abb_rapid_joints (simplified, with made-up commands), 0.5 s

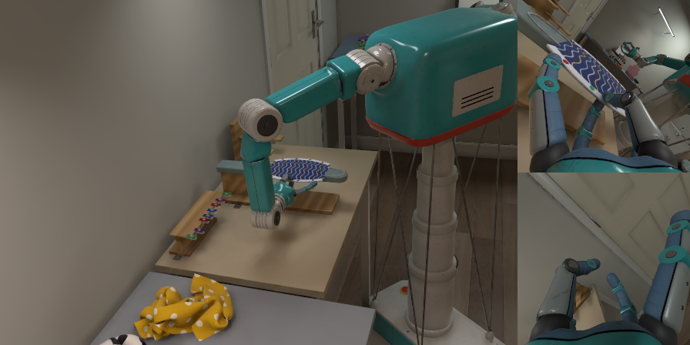R joints 66 54 -103 117 -37 -67 -59, 523 -160 246, 94 34 -9, -9 -3 -100, 18, tips 0 -16 123, 96 0 108, 0 16 123, -92 0 112. L joints 14 84 -104 87 -137 -88 -3, 183 436 126, 61 -80 -2, 1 -2 100, 0, tips 0 6 122, 76 0 122, 0 -5 123, -76 0 122. Torso joints 558. Base. Camera -1120 1215 988, 78 -40 -48, -50 -86 -10
T_ROB_R: MoveAbsJ [66.2,54.1,-102.6,117.4,-37.0,-67.0,-58.5], v10, fine, tool0;
T_ROB_R: g_MoveTo 18.4;
T_ROB_R: Set_thumb [0.0,-16.2,123.1];
T_ROB_R: Set_index [96.2,0.0,108.3];
T_ROB_R: Set_middle [0.0,15.6,122.8];
T_ROB_R: Set_ring [-92.1,0.0,112.1];
T_ROB_L: MoveAbsJ [14.2,84.1,-104.1,87.3,-137.1,-87.5,-2.6], v10, fine, tool0;
T_ROB_L: g_MoveTo 0.0;
T_ROB_L: Set_thumb [0.0,5.8,122.3];
T_ROB_L: Set_index [75.9,0.0,121.5];
T_ROB_L: Set_middle [0.0,-5.1,122.5];
T_ROB_L: Set_ring [-75.5,0.0,121.8];
Set_torso [558.4];
Set_base [0.0,0.0,0.0];

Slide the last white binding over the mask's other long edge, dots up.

T_ROB_R: MoveAbsJ [66.1,54.1,-102.6,117.3,-37.1,-66.9,-58.4], v10, fine, tool0;
T_ROB_R: g_MoveTo 18.8;
T_ROB_R: Set_thumb [0.0,-16.3,123.1];
T_ROB_R: Set_index [96.1,0.0,108.4];
T_ROB_R: Set_middle [0.0,16.1,123.0];
T_ROB_R: Set_ring [-96.0,0.0,108.2];
T_ROB_L: MoveAbsJ [13.8,84.3,-103.5,90.0,-135.1,-85.9,-4.5], v30, fine, tool0;
T_ROB_L: g_MoveTo 0.5;
T_ROB_L: Set_thumb [0.0,-17.1,104.4];
T_ROB_L: Set_index [75.5,0.0,121.7];
T_ROB_L: Set_middle [0.0,26.0,93.6];
T_ROB_L: Set_ring [-75.2,0.0,121.9];
